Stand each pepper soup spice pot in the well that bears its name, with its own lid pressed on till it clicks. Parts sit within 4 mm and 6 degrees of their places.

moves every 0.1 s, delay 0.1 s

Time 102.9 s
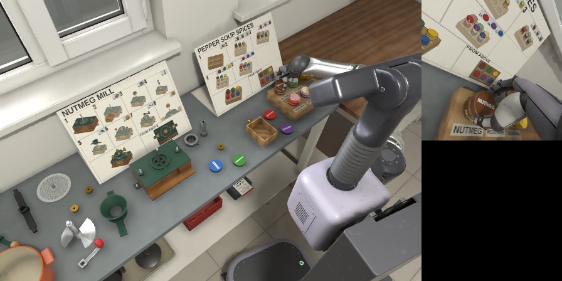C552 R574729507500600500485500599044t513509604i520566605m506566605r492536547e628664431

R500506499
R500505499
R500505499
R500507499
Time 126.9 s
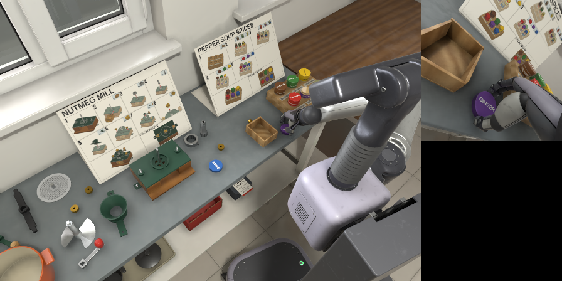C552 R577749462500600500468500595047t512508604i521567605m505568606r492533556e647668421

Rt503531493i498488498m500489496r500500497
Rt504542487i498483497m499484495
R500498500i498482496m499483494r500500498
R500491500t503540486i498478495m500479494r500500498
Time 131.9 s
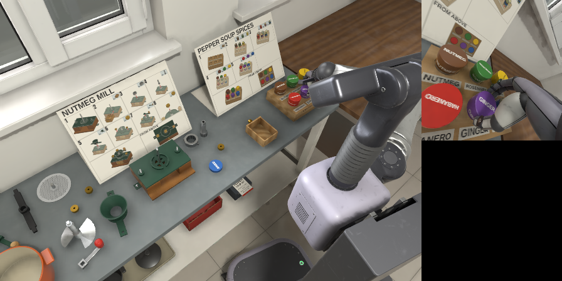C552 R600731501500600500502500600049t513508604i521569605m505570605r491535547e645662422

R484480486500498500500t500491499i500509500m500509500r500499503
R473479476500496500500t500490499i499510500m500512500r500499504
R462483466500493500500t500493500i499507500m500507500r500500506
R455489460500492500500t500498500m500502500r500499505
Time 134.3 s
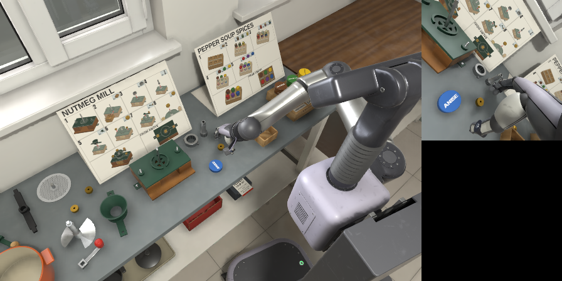C552 R507729421501600500440500580067t513499604i520579605m505579605r492534556e585656431

R483533484500497501500
R491527492
R497516497
Re500508501
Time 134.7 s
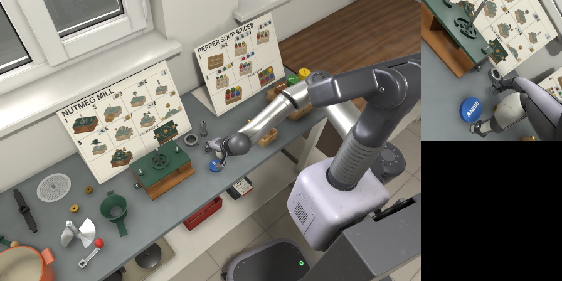C552 R502739417500600500438500578067t513499604i520579605m505579605r492534556e578662430

hold
hold
hold
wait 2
R500506499
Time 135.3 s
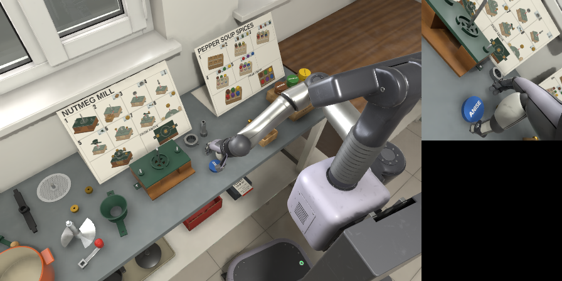C552 R502739417500600500438500578067t513499604i520579605m505579605r492534556e579663430

R500514499
R500521499
R500523500
R500520500
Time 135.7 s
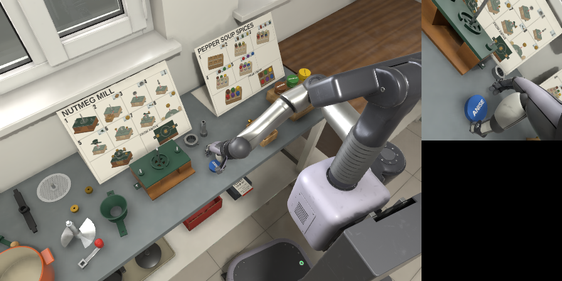C552 R502744417500600500438500578067t513499604i520579605m505579605r492534556e577667430

R500515499
R500509499
hold
hold
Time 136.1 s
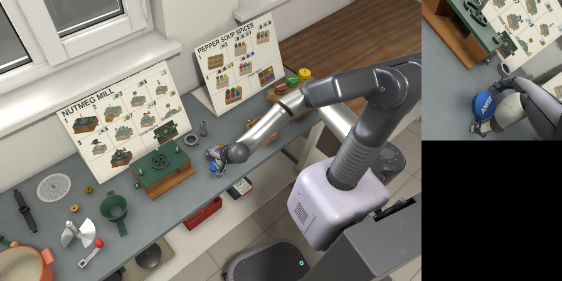C552 R502749417500600500438500578067t513499604i520579605m505579605r492534556e577669430

hold
Rt500507500i500496500m500496500
Rt500514500i500488500m500488500
Rt500514500i500488500m500488500
Rt500513500i500488500m500488500
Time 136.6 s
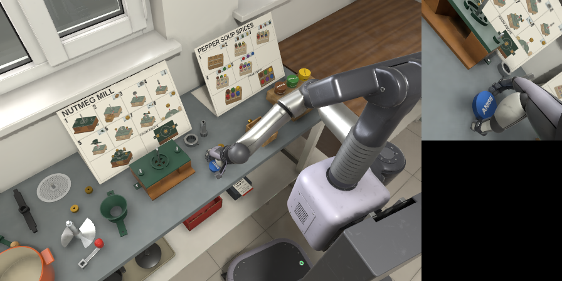C552 R502749417500600500438500578052t513507604i520572605m505572605r492534556e577669429

Rt500501500i500498500m500497500
Rt501516499i499494500m500494499r500500499
Rt502531493i499488498m500488496r500500497
Rt504541486i498481496m499483494
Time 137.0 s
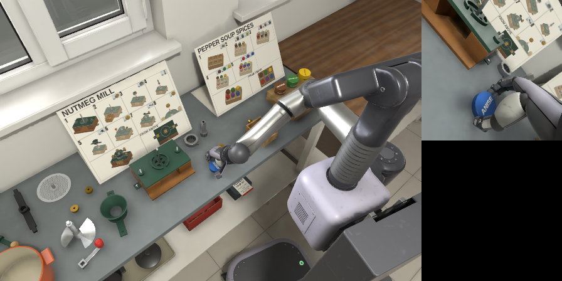C552 R502749417500600500438500578046t513510605i520569606m505569606r492534555e577669430

R500498499t504539487m499482494
R500492500t504539486i498478495m499480494r500500498
R501483500r500500498
R504469503r500500498e511483504
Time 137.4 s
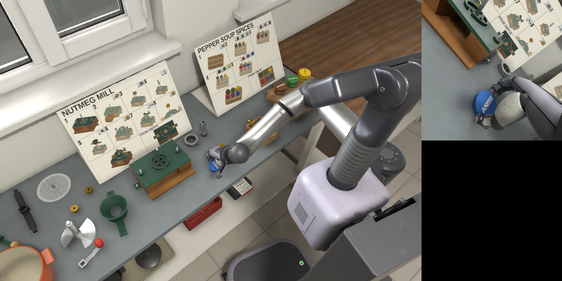C552 R502748417500600500438500578044t513512605i520569605m504569605r492534552e577667430

R508458506500501499500
R516450513500502499500r500500498
R524449520500503500500
R534455528500505500500
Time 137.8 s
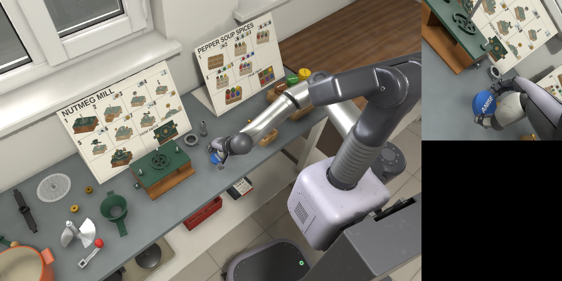C552 R506734420500600500439500579044t513512605i520569605m504568605r492534550e585657432

R541465534499506500500t503539486r500501498e554479506
R546476538499507500500e557488504
R548486541500508500500e559495502
R550493542500508499500e555498498
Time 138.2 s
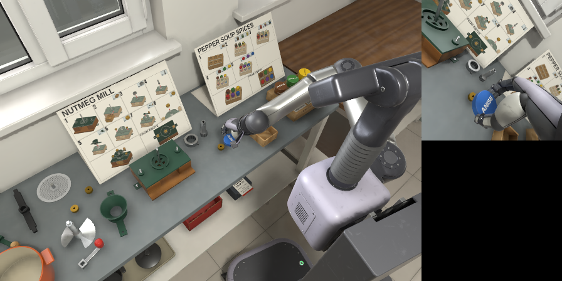C552 R520722432499600500445500583044t513512605i520569605m504568605r492535548e605652433

R550497542500509499500r500501499e552500495
R550499542500509499500e551504493
R550499542500510500500
R550500542500510500500
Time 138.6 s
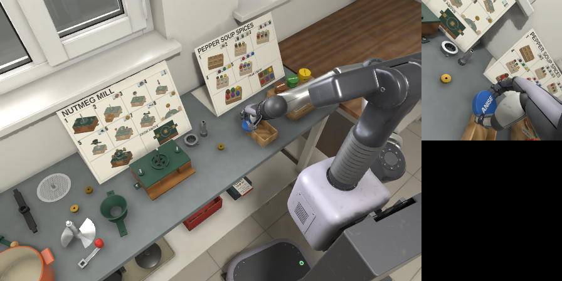C552 R538721447500600500454500589044t512512605i520569605m504568605r492536547e623652431

R551500542500510499500
R550499543501510499500
R550499542501511499500
R550499542501511500500e531510485
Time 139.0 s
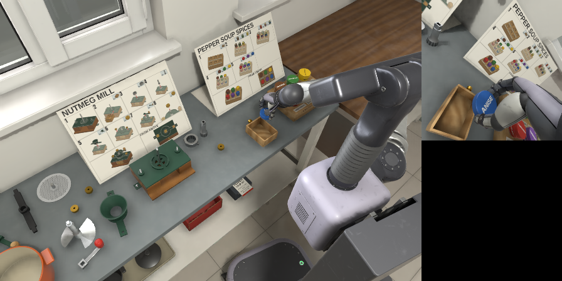C552 R556721462500600500465500594044t512512605i520569605m504568605r492536547e637654426

R550500542500511500500e529510485
R550500543500510500500e523509487
R550499543500510500500e520509488
R550499542500510499500
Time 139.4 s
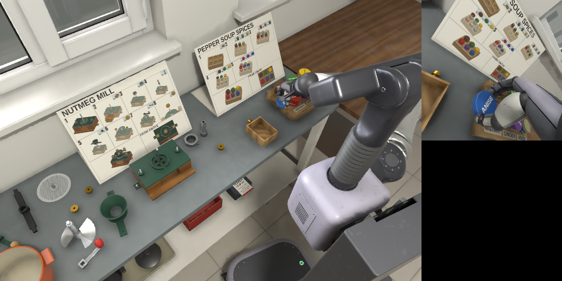C552 R574721477499600500477500597044t512512605i520569605m504568605r492536547e646657421

R551499542500510499500
R550499542500510499500
R550499542501509500500
R550501542501509500500
